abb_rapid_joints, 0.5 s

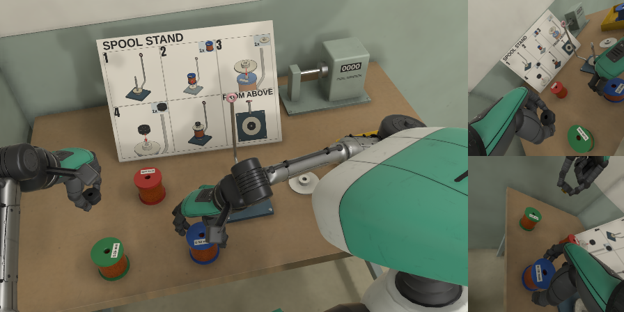R joints 105 1 -78 100 58 -82 56, 449 202 64, 0 0 -100, 76 65 0, 71, tips 15 4 125, 24 90 126, 6 90 125, -10 40 66, -22 39 60. L joints 141 81 -95 97 109 -79 -16, 535 374 187, 0 -1 -100, -82 57 -1, 15, tips 14 -26 124, 15 -66 125, 6 -45 62, -10 -43 56, -22 -42 51. Torso joints 104. Base. Camera -39 310 795, 65 -25 -72, -40 -91 -5
T_ROB_R: MoveAbsJ [105.4,1.2,-77.6,99.7,57.7,-82.0,56.4], vmax, fine, tool0;
T_ROB_R: g_MoveTo 71.4;
T_ROB_R: Set_thumb [14.8,4.0,124.7];
T_ROB_R: Set_index [23.8,90.4,125.6];
T_ROB_R: Set_middle [6.2,90.3,125.4];
T_ROB_R: Set_ring [-9.7,40.3,66.3];
T_ROB_R: Set_little [-21.6,38.9,59.9];
T_ROB_L: MoveAbsJ [141.0,81.3,-95.5,96.5,109.4,-79.5,-16.0], vmax, fine, tool0;
T_ROB_L: g_MoveTo 14.5;
T_ROB_L: Set_thumb [14.4,-26.1,124.4];
T_ROB_L: Set_index [14.8,-66.4,124.9];
T_ROB_L: Set_middle [6.1,-45.0,62.3];
T_ROB_L: Set_ring [-10.0,-43.1,55.6];
T_ROB_L: Set_little [-21.8,-41.6,50.5];
Set_torso [104.1];
Set_base [0.0,0.0,0.0];

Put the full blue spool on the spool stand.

T_ROB_R: MoveAbsJ [105.2,1.2,-77.8,99.7,57.5,-81.8,56.4], vmax, fine, tool0;
T_ROB_R: g_MoveTo 61.7;
T_ROB_R: Set_thumb [14.8,7.0,124.7];
T_ROB_R: Set_index [23.7,84.6,125.5];
T_ROB_R: Set_middle [6.1,82.7,125.4];
T_ROB_R: Set_ring [-9.7,39.6,65.8];
T_ROB_R: Set_little [-21.4,38.9,60.0];
T_ROB_L: g_MoveTo 0.3;
T_ROB_L: Set_thumb [15.8,-40.1,121.2];
T_ROB_L: Set_index [16.9,-53.3,121.3];
T_ROB_L: Set_ring [-10.3,-42.5,55.7];
T_ROB_L: Set_little [-21.2,-41.1,50.9];
